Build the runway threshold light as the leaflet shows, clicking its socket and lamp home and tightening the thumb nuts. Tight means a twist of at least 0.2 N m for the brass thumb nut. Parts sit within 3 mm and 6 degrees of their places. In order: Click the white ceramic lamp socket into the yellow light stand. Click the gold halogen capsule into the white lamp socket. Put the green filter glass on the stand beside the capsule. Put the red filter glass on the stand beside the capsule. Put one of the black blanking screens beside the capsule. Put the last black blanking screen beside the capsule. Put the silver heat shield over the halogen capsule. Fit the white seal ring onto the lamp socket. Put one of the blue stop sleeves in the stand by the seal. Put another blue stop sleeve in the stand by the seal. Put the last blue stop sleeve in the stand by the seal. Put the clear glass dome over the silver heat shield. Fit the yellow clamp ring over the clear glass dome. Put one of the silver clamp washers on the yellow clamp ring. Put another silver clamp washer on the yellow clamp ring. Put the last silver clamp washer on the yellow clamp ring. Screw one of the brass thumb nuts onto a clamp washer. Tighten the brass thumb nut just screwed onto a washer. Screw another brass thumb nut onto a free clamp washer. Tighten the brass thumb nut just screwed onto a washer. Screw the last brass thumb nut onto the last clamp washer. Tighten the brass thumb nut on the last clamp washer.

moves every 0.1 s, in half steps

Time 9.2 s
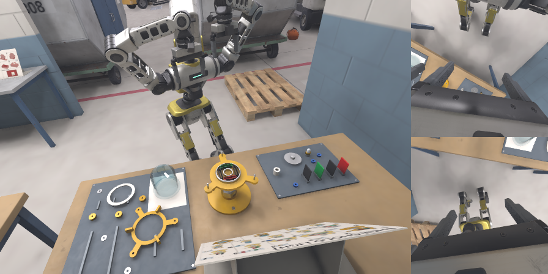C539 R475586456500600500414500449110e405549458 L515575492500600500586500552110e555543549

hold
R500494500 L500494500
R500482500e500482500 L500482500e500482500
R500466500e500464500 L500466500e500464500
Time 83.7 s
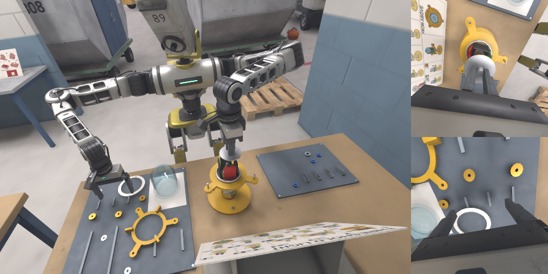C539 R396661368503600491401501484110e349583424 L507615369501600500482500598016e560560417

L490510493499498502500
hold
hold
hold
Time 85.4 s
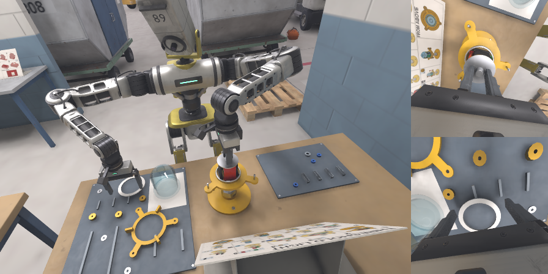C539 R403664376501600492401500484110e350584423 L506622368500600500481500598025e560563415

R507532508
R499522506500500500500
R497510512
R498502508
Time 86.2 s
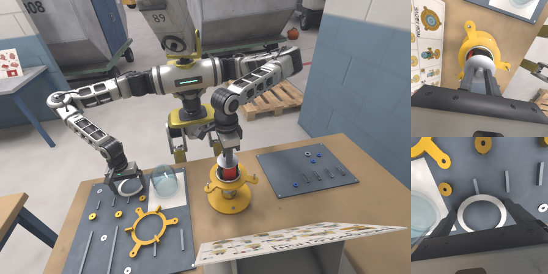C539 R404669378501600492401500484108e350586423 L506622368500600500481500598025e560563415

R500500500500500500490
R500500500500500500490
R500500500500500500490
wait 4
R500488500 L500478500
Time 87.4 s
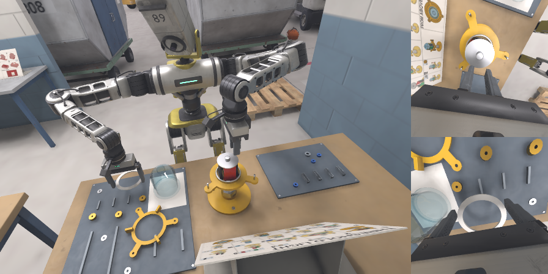C539 R406655378501600492401500484108e349584424 L514615371500600500481500598025e565561420

R538404493 L583532534500502500507
R550414492502502501500e522462466 L585542535
R564426490502502501500e539454450 L587542536
R579440486502504501500 L587542536e556522559
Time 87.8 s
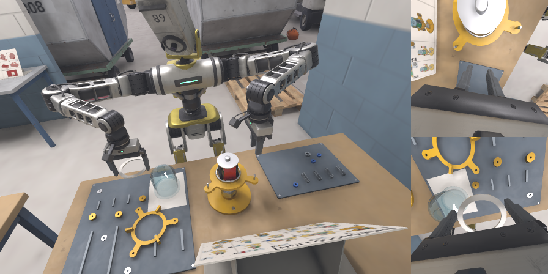C539 R419637376501600493401500486108e354576417 L533624379500600500481500598032e580566431

R593454486503504499500 L585542535e551524561
R597464485503504499500 L585542535e548528564
R598468484503504499500 L584542537500502500500
R598468484503504499500 L584542537
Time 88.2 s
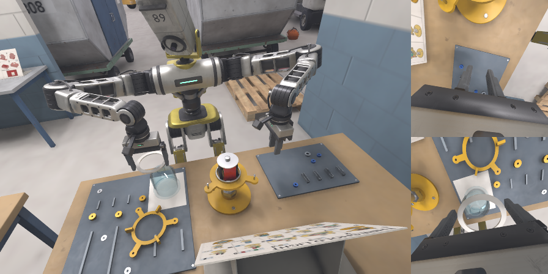C539 R440629372500600495401500489108e370568402 L552634387499600499482500598032e591572445

R598470484 L584542537
R600468484500504500500 L585542535
R600468484501504498500e592476468 L585542535
R597468485503504499500e593478475 L587542536
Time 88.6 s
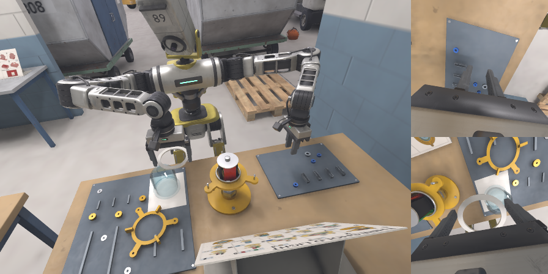C539 R462622369500600497400500492108e390563393 L571643395499600500482500598032e597580460

R598468484503504499500e597480481 L585540535
R598468484502504501500e599488486 L585542535
R598470484500504500500e601494492 L585542535501502498500
R600480484501504498500e603500497 L585542535
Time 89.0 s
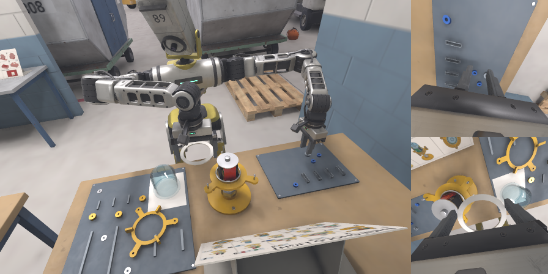C539 R484615365500600498400500495108e413560389 L590652402500600500483500599032e599585472

R600490484503504499500 L584540537
R595500485 L577538533
R584508486500504500500 L569534527
R556514488 L552524522
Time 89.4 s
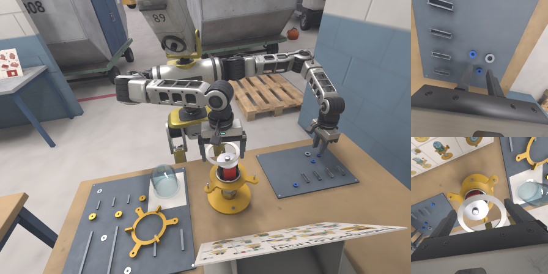C539 R503616362500600500400500498108e436563391 L606660409500600500483500599032e599587479

R530520492 L534516516
R511514496 L515508507
L504502500
hold
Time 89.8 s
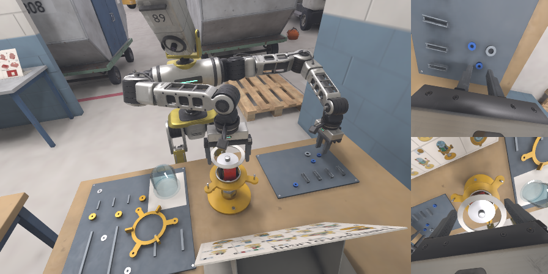C539 R506618362500600500400500498108e440565392 L610662411500600500483500599032e599588480

hold
R501510498
R499520497
R498534499
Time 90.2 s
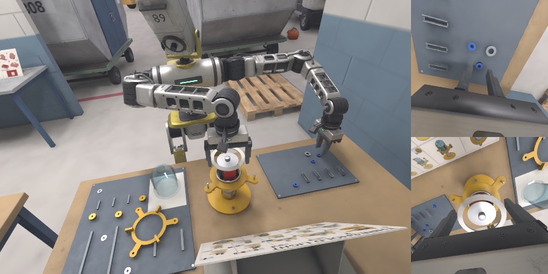C539 R506621361500600500400500498108e440566391 L610662411500600500483500599032e599588480

R500544500
R500552500
R500552500
R500548500
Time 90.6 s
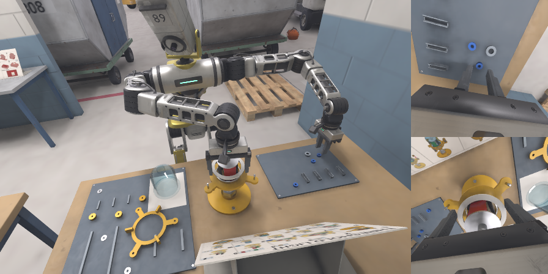C539 R506632362500600500400500498108e440572390 L610662411500600500483500599032e599588480

R498542499
R500530500
R500520500
R500518500
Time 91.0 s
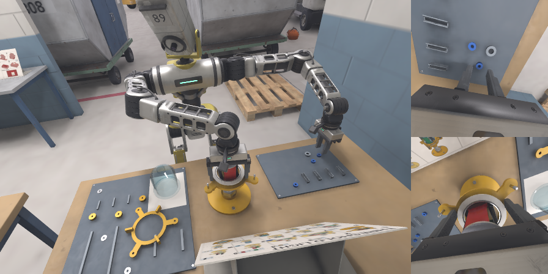C539 R506638362500600500400500498108e439575389 L610662411500600500483500599032e599588479

R500516500
R500510500
hold
hold
R500502500500500500510 L500518500
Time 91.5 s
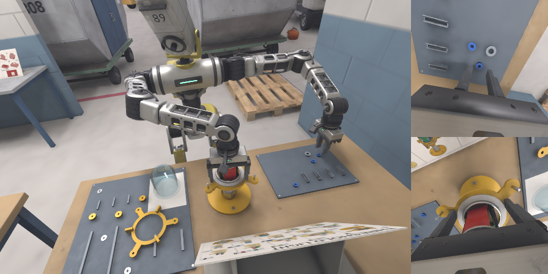C539 R506640361500600500400500498107e440576389 L610662411500600500483500599032e599588479

L502534501
L502538501
L501532498
L500520500
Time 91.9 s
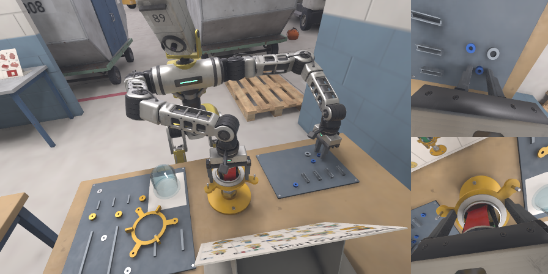C539 R506640361500600500400500498110e439576389 L610669411500600500483500599032e599588477

hold
hold
L500500500500500500468
hold
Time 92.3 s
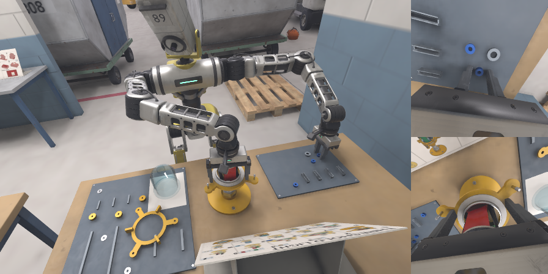C539 R506640361500600500400500498110e439576389 L610670411500600500483500599021e599588477

hold
hold
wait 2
R500500496 L501488498
R500494491 L497474497
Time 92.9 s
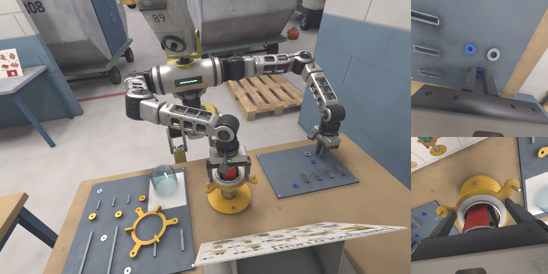C539 R506640361500600500400500498110e440576389 L610669411500600500483500599016e599588477

R499470493 L474462484
R499442497 L450454470
R501418498 L432452457
R496406500e505478504 L420456450e499480455
